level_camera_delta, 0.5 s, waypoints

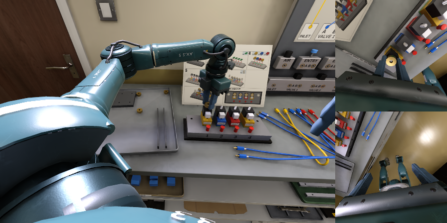R 264 149 101, 0 100 0, 70 0 -72, 110. L 159 330 443, 0 100 0, 41 0 -91, 27. Base. Head 46 40. Camera 1355, 0 64 77, 100 0 0

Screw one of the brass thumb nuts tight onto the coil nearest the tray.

R500500500 L501503500500513500515 B500500500 E499500
